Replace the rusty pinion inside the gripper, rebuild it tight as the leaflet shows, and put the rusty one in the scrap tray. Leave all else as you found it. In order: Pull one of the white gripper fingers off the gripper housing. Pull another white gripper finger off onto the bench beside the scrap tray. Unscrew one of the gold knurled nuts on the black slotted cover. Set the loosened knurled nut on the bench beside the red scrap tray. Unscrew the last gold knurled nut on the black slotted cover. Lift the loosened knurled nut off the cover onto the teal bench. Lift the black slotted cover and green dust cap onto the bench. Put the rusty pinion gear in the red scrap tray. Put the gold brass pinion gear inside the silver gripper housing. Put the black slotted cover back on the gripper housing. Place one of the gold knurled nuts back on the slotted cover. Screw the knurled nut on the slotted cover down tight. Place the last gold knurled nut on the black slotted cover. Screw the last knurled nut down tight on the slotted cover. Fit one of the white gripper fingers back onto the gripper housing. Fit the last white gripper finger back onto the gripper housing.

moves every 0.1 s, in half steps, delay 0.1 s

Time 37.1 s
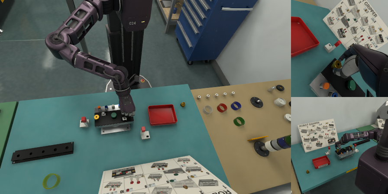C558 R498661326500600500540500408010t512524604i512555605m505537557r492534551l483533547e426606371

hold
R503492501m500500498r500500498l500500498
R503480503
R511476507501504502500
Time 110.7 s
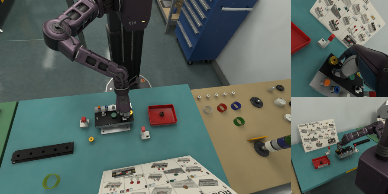C558 R494662323500600500519500402015t513520604i513559605m505536562r492534555l482533550e433592367

R560500526e540498487
R531498553t509505500e509498497
R481498542t508508500
R437498515t502503500
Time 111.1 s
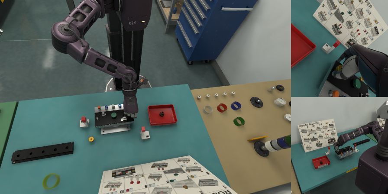C558 R503662328500600500519500402016t512519604i513559605m505536562r492534555l482533550e435591366

R442500479t500501500
R472502455
R525498462
R566498488
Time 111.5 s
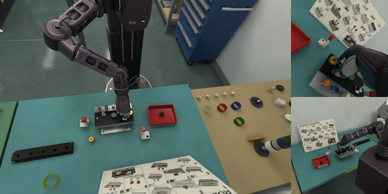C558 R494662323500600500519500402015t513520604i513559605m505536562r492534555l482533550e433591367

R560500526
R531498553
R481498542t509508500
R439500514t502502500
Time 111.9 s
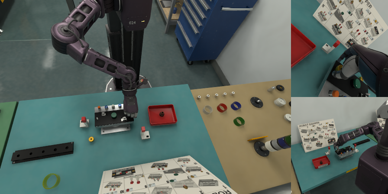C558 R503662328500600500519500402016t512519605i513559605m505536562r492534555l482533550e435592366

R442500479
R472502455
R525498462t499499500
R566498488
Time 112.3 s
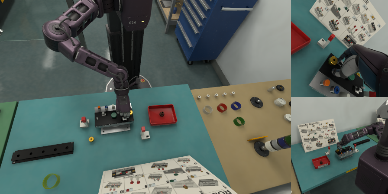C558 R494662323500600500519500402015t513520605i513559605m505536562r492534555l482533550e432593367

R560498526
R531498553t510506500
R479500543t508508500
R437500515t502503500
